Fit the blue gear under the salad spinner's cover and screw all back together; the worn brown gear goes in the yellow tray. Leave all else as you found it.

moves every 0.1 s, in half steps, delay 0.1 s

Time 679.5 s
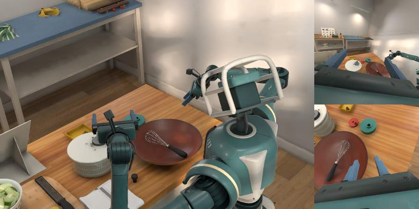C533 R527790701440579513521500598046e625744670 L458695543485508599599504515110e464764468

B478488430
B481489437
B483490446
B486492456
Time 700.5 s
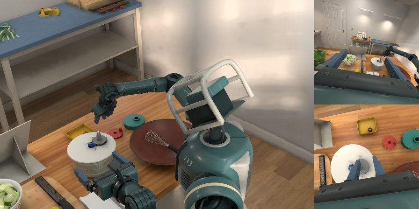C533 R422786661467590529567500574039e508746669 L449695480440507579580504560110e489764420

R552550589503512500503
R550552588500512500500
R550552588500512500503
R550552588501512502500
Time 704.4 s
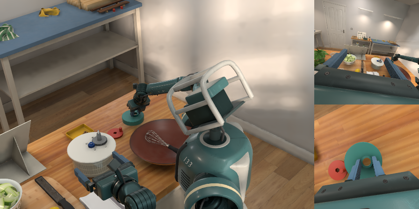C533 R456818720474588539583500556033e537748674 L449695480440508579580504560110e488764420

R458434423499482498500
R456438420497482500500
R457438419498482501500
R457438419500480500500
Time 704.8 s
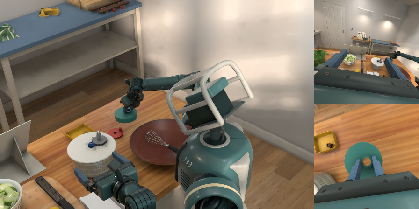C533 R448803705470589535575500566033e538747674 L449695480440508579580504560110e488764420

R457440419500480500500
R456440417499480498500
R457438419499482498500
R457438419500482500500
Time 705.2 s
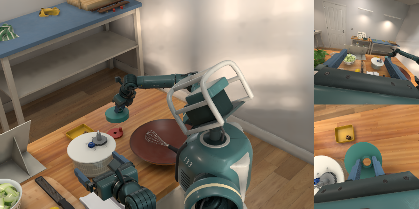C533 R439791688466589530565500576033e533747674 L449695480440508579580504560110e488764420

R456444414498482501500e452490495 Le500498500
R454454411500480500500e448486490
R451464408501480502500
R452482405500480500500
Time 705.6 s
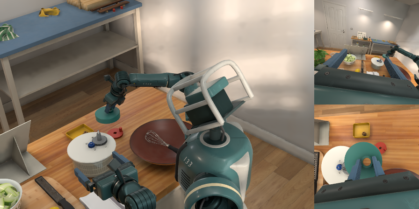C533 R430779670462589525554500584033e522746673 L449695480440508579580504560110e488764420

R454498411498482501500
R460514422500486500500
R474534449501490502500
R486548473
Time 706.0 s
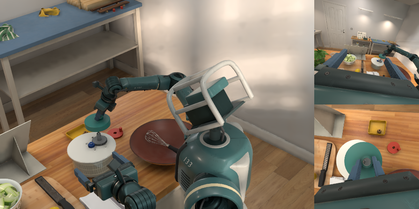C533 R420778652459589520543500590033e510745670 L449695480440508579580504560110e488764420

R497548493
R500538500
R501520502
hold
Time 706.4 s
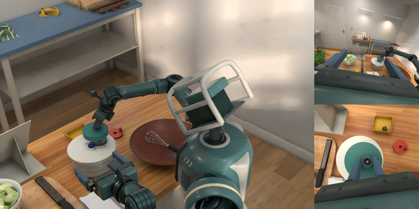C533 R418787649458588520541499591033e509747669 L449695480440508579580504560110e488764420

R500500500
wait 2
R500502497
R500504497
R502506499
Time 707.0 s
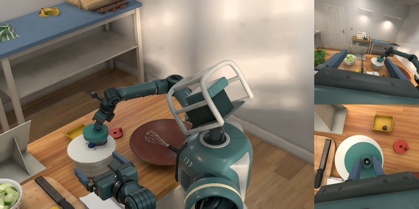C533 R419788649458589520541500591033e509748669 L449695480440508579580504560110e488764420

R500510500
R500512500
R500512500
R500512500
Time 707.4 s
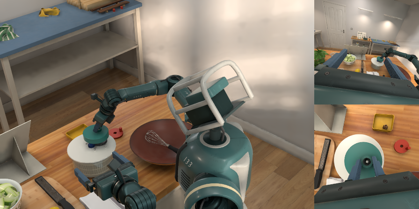C533 R419790648458589520541500591033e509748669 L449695480440508579580504560110e488764420

R500512500
R500510500
R500510500
R501512502
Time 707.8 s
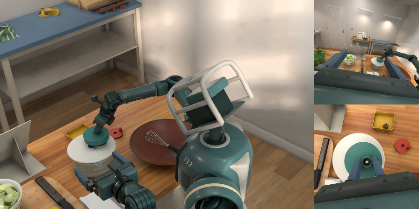C533 R419792648458589520541499591033e509749669 L449695480440508579580504560110e488764420

R501512502
R500512500
R499510498
R499508498
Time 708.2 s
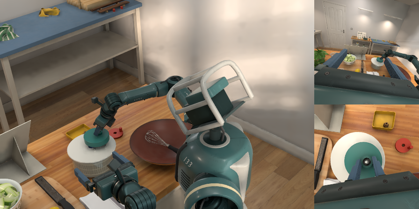C533 R419795649458589520541499591033e510749670 L449695480440508579580504560110e488764420

R500504500
R500504500
R500504500
R500506500
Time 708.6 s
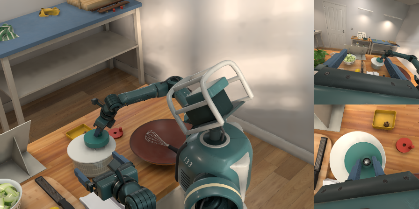C533 R419796648458589520541500591033e510749670 L449695480440508579580504560110e488764420

R500508500
R500510500
R500510500
R500510500
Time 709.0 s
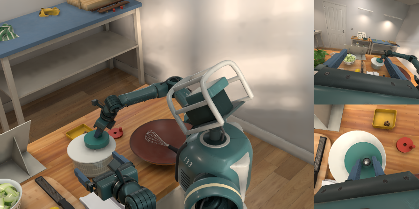C533 R418798648458589520541499591033e510750669 L449695480440508579580504560110e488764420

R502510499
R502510499
R500508500
R501506502
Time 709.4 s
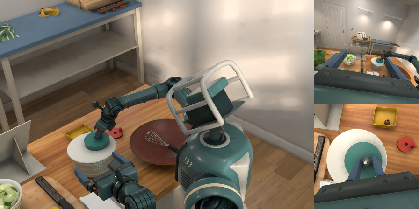C533 R419800648458588520541500591033e510750669 L449695480440508579580504560110e488764420

hold
hold
R501502502
R501500502499500498518
R500498500e501494502
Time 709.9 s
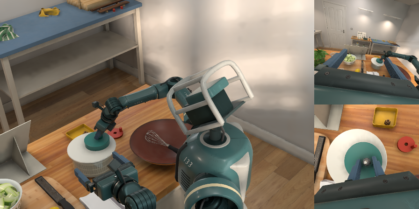C533 R419800648457588520541500591033e510750670 L449695480440507579580504560110e488764420

Re501492502
hold
R500496500
R500482500
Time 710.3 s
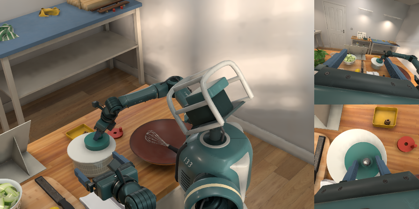C533 R419800648458589519541500591051e510749670 L449695480440507579580504560110e488764420

R500462503
R501436507
R503422516500502500511
R509438549500508500500
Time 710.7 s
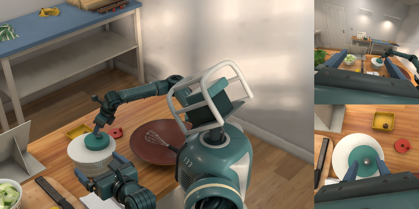C533 R419790649458589519541500591051e510748670 L449695480440507579580504560110e488764420

R517468584500514500518
R521508602500516500500
R520538597500516500510
R517558591500516500500
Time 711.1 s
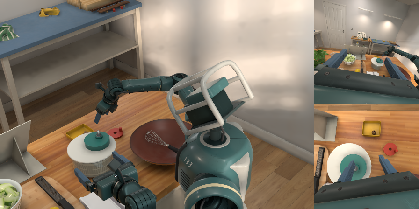C533 R422786666460589523550500587074e515747671 L449695480440507579580504560110e488764420

R518568586500518500510
R518576583502518499500
R517580581502516499509
R516582577501516502500
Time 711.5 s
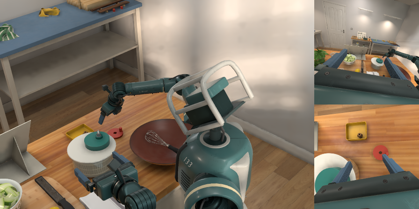C533 R426800684463589528560500580093e520749672 L449695480440508579580504560110e488764420

R515584573501516502506
R513582561501514502500
R509578546500510500500
R506562526500506500500e485506497
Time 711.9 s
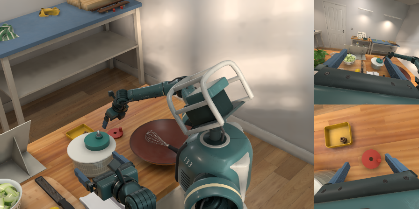C533 R429818698466589532568500573103e520752672 L449695480440508579580504560110e488764420

R502546512
R500522503
hold
hold
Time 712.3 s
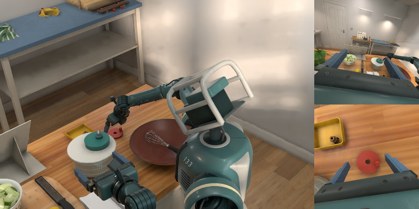C533 R429826700467589532570500572103e518753672 L449695480440507579580504560110e488764420

hold
R500512500
R500526500
R502538499
R502540499
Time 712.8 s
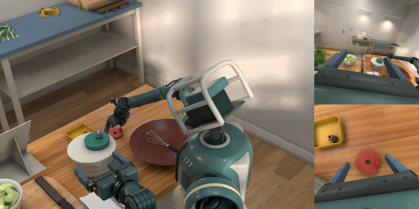C533 R429829700467589532570500572103e517754671 L449695480440508579580504560110e488764420

R500534500
R500524500
R500512500
hold
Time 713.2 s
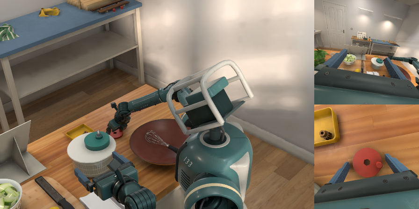C533 R429836700467589532570500572103e515756671 L449695480440508579580504560110e488764420

hold
R500500500500500500460
R500500500500500500460
R500500500500500500460
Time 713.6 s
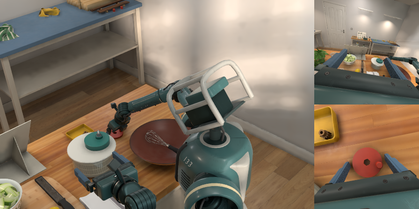C533 R429836700467589532570500572096e515756671 L449695480440507579580504560110e488764420

R500500500500500500460
R500500500500500500460
R500500500500500500490
R500500500500500500490
R500500500500500500490
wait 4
R500482500
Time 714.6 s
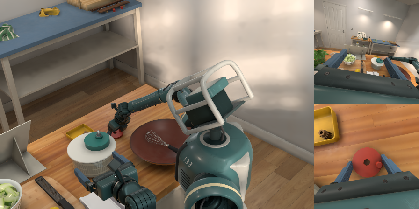C533 R429836700467589532570500572082e515756671 L449695480440508579580504560110e488764420

R499462496
R497436484500496500500
R495420471500492500500
R490410459500490500500
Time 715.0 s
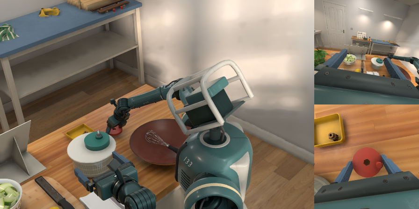C533 R429827698466589532568500573082e517754671 L449695480440508579580504560110e488764420

R488410448499486498500
R486408442499484498500
R487410439500484500500
R486412434500486500500
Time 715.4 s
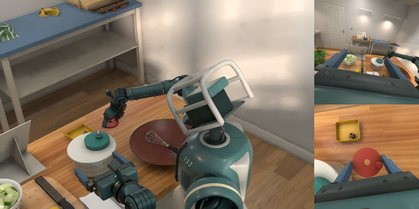C533 R426807687463589528560500580082e521750672 L449695480440507579580504560110e488764420

R485418430500486500500
R481422423497484500500
R480430418500484500500
R480440411500484500500e468484492 Le500498500
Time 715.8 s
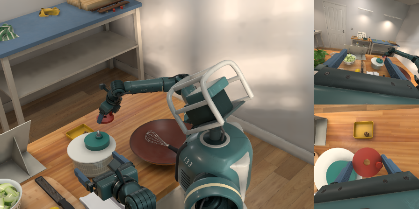C533 R423790672460589524551500586082e519748672 L449695480440508579580504560110e488764420

R480456405500484500500
R480484408500486500500
R483512419500488500500
R490528449
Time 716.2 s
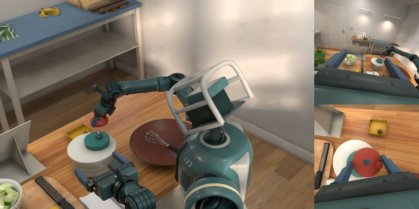C533 R419784653458589520542499591082e512746670 L449695480440507579580504560110e488764420

R495532478
R499522496
hold
hold
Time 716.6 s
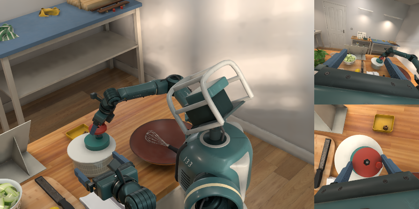C533 R418789649458589519540500592082e509747669 L449695480440508579580504560110e488764420

hold
R500500500
R500502497500498500500
R500506497
R502508499
R500510500
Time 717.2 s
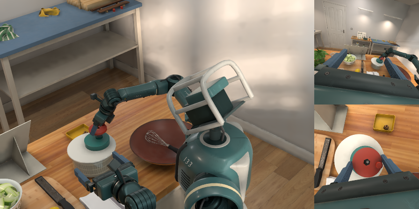C533 R418790648458589519540500592082e509748669 L449695480440508579580504560110e488764420

R500510500
R500510500
R500510500
R500512500
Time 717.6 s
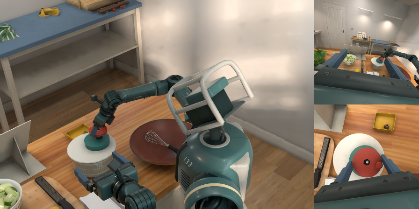C533 R418792648458589519540500592082e510748670 L449695480440508579580504560110e488764420

R500512500
R500508500
R500506500
R500504500
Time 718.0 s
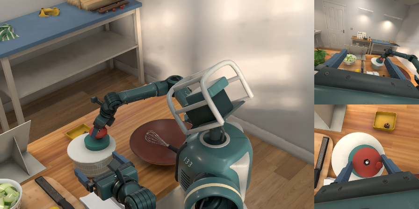C533 R418794648458589519540500592082e510749670 L449695480440508579580504560110e488764420

R500504500
R500506500
R500510500
R500512500
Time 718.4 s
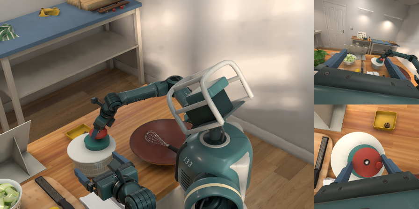C533 R418795648458589519540500592082e510749670 L449695480440508579580504560110e488764420

R500512500
R500508500
hold
hold
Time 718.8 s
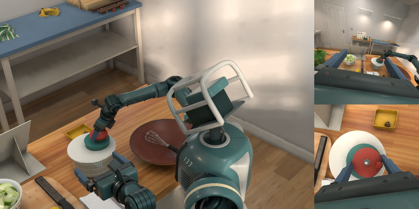C533 R418797648458589519540500592082e510749670 L449695480440508579580504560110e488764420

hold
R500498500500500500518
hold
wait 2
R500496500
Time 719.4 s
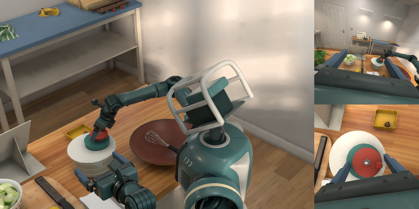C533 R418797648458589519540500592100e510749670 L449695480440507579580504560110e488764420

R500480500
R502460499500498500500
R509438492505488496500
R517430483511472491492
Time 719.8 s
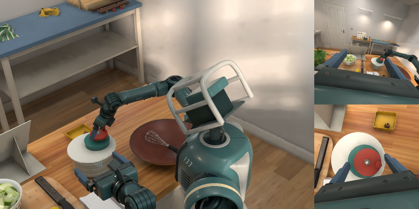C533 R418793648457589518539500592100e510748670 L449695480440508579580504560110e488764420

R533452468520446484500
R546482455528424475487
R555504450531412472500e507490502 Le500498500
R555510448531408472495e506488501
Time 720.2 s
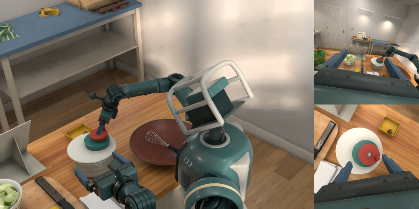C533 R425783642461591516504484599087e510746670 L449695480440507579580504560110e488764420

R555516450529408472500
R553520452527406473494
R546534458524404476500
R539548463520404476494
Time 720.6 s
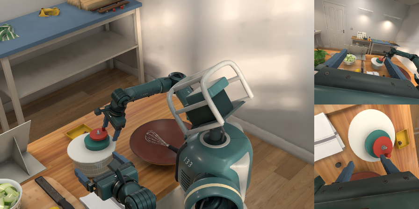C533 R436786632470595513439471574076e512745670 L449695480440508579580504560110e488764420

R535556467517404476500
R535560467516404479495
R533560468515404480500
R535560470513402482494
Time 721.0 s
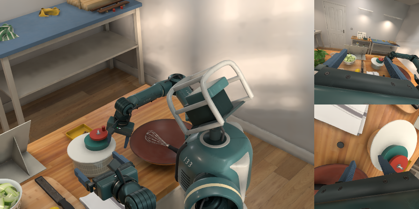C533 R444797625479597507403478513065e512747670 L449695480440508579580504560110e488764420

R535558470511400481500e490506498
R536560468509400482494e489504496
R533558468506400485500
R535560470504402486496
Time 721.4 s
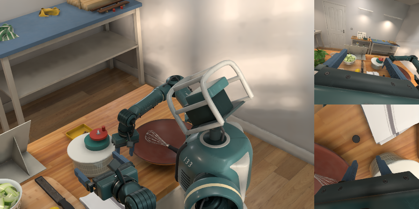C533 R451809618488599503417492444053e510749670 L449695480440508579580504560110e488764420

R533556471504406486500
R531552472503412487500
R524538478501432489500
R517526486501454492500
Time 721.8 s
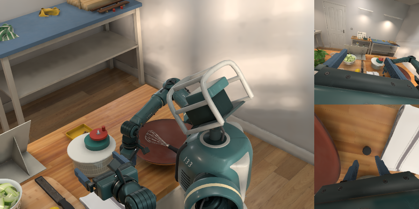C533 R458821612496600500470499405049e507752668 L449695480440508579580504560110e488764420

R508512494500476497500
R503504497500492500497
hold
hold
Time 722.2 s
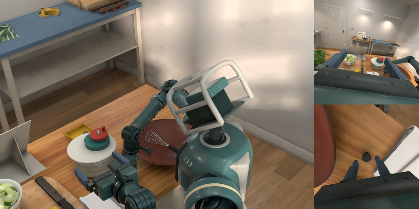C533 R460824610500600500492500400046e505753668 L449695480440508579580504560110e488764420

hold
hold
R500514500
R500528500
R500530500
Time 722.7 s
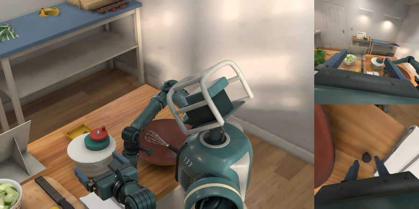C533 R460826610500600500491500400046e505754668 L449695480440507579580504560110e488764420

R500524500
R500514500
R500506500
hold
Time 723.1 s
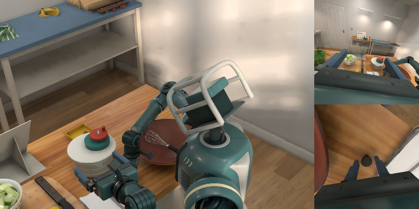C533 R460830610500600500491500400046e504755667 L449695480440508579580504560110e488764420

R501500502500500500460
R500500500500500500460
R500500500500500500460
R500500500500500500467
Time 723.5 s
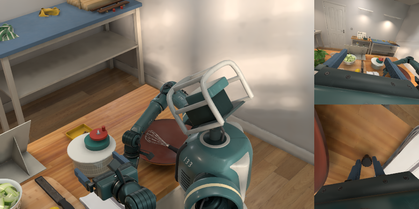C533 R460831610500600500491500400030e504755667 L449695480440507579580504560110e488764420

hold
hold
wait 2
R498482501
R497462503
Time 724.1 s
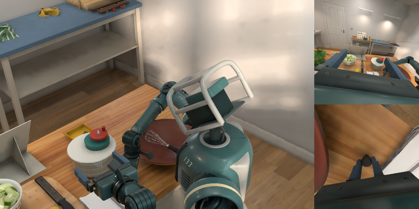C533 R460830610500600500491500400028e504755667 L449695480440508579580504560110e488764420

R486438511500504500500
R476424522499506498500e511472507
R465414533499510498500e507466505
R456412541500512500500
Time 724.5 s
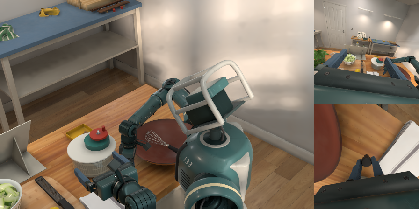C533 R457817613500600500488500401028e506752668 L449695480440507579580504560110e488764420

R453412543502512499500
R451412545502512499500
R450414546501514502500
R448416547501514502500
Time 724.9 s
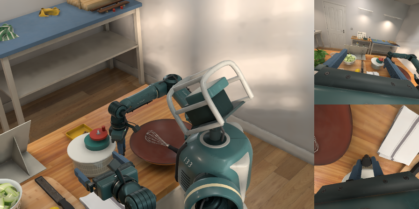C533 R447798622500600500480500402028e506746668 L449695480440507579580504560110e488764420

R448418547500512500500
R447420548500512500500
R442434555501514502500
R437450559503514500500
